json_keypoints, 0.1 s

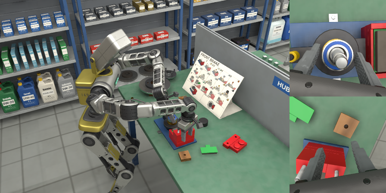R 539 -291 132, 0 0 -100, -57 -82 0, 50. L 452 -89 88, 36 9 -93, 26 -96 1, 65. Base. Camera 508 -1359 1149, -14 80 -58, 99 13 -5
{"right": {"points": [539.8, -290.8, 252.4, 559.2, -261.9, 132.3, 519.5, -319.3, 132.4]}, "left": {"points": [407.8, -100.3, 199.1, 462.7, -129.9, 88.2, 440.4, -48.3, 87.7]}, "base": [0.0, 0.0, 0.000]}

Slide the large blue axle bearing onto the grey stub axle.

{"right": {"points": [540.1, -290.8, 252.2, 559.4, -262.0, 132.1, 519.7, -319.4, 132.3]}, "left": {"points": [408.4, -100.4, 197.8, 463.0, -130.0, 86.7, 440.7, -48.4, 86.2]}}
